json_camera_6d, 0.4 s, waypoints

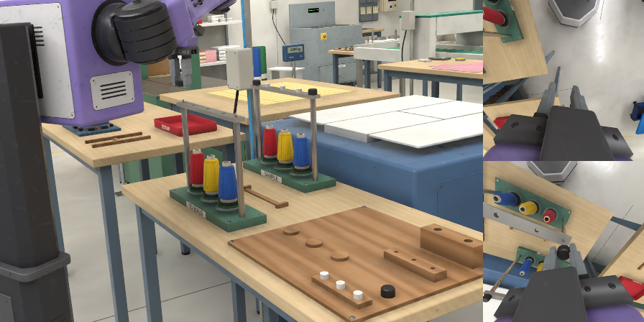R -166 -221 1749, 6 97 24, -88 -6 47, 25. L -462 -243 1755, 6 97 25, -99 9 -12, 32. Base. Camera 534, -6 -97 -25
{"right": {"position": [-0.166, -0.221, 1.749], "rotation": [-0.468, 0.244, -0.850, -0.882, -0.062, 0.467], "gripper": 0.025}, "left": {"position": [-0.462, -0.243, 1.755], "rotation": [0.143, 0.240, -0.960, -0.988, 0.092, -0.124], "gripper": 0.032}, "base": [0.000, 0.000, 0.000]}

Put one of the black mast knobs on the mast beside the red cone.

{"right": {"position": [-0.164, -0.203, 1.754], "rotation": [-0.467, 0.243, -0.851, -0.882, -0.062, 0.466], "gripper": 0.000}, "left": {"position": [-0.462, -0.243, 1.755], "rotation": [0.142, 0.241, -0.960, -0.988, 0.092, -0.123], "gripper": 0.032}, "base": [0.000, 0.000, 0.000]}
